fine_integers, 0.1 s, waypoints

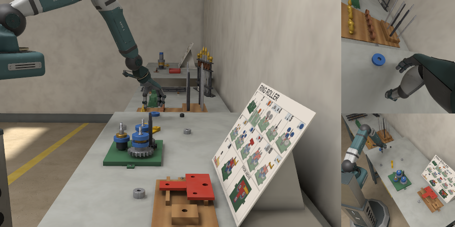R 674 -57 77, -1 0 -100, 99 -12 -1, 68, tips 15 5 124, 24 88 126, 6 88 125. Base. Camera -470 -1297 437, 69 68 -23, 70 -71 1
67401,-5684,7723,-23445,-20774,74,6832,1493,493,12447,2354,8846,12556,607,8804,12543,0,0,0

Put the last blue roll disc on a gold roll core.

73456,282,6223,-22447,-21951,-32,6824,1496,474,12444,2348,8841,12559,605,8797,12547,73,0,8
